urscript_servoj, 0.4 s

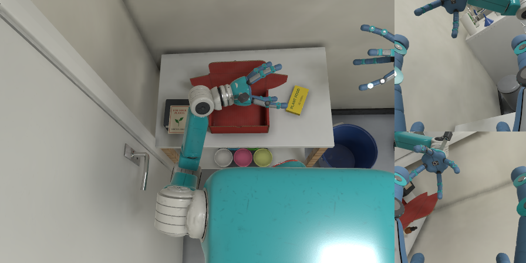R joints 33 43 1 112 120 -69 31, 413 -170 459, 4 100 -7, 93 -2 36, 126, tips 0 -73 123, 72 0 123, 0 72 123, -72 0 123. L joints 20 9 -6 128 75 -71 71, 389 38 371, 24 -97 -5, -95 -24 18, 126, tips 0 73 123, 73 0 123, 0 -73 123, -73 0 123. Torso joints 530. Base. Camera -31 116 1228, 31 15 -94, 4 -99 -14
servoj([0.5772, 0.7445, 0.0178, 1.9600, 2.0964, -1.2116, 0.5403]) # right
rq_move(0) # right
set_thumb([0.000, -0.073, 0.123]) # right
set_index([0.072, 0.000, 0.123]) # right
set_middle([0.000, 0.072, 0.123]) # right
set_ring([-0.072, 0.000, 0.123]) # right
servoj([0.3431, 0.1511, -0.1111, 2.2308, 1.3069, -1.2346, 1.2360]) # left
rq_move(0) # left
set_thumb([0.000, 0.073, 0.123]) # left
set_index([0.073, 0.000, 0.123]) # left
set_middle([0.000, -0.073, 0.123]) # left
set_ring([-0.073, 0.000, 0.123]) # left
set_torso([0.530])
set_base([0.000, 0.000, 0.0000])

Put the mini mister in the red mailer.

servoj([0.5754, 0.7467, 0.0209, 1.9680, 2.0980, -1.2106, 0.5446]) # right
servoj([0.3403, 0.1515, -0.1107, 2.2381, 1.3079, -1.2354, 1.2382]) # left
set_base([0.038, 0.002, -0.0557])
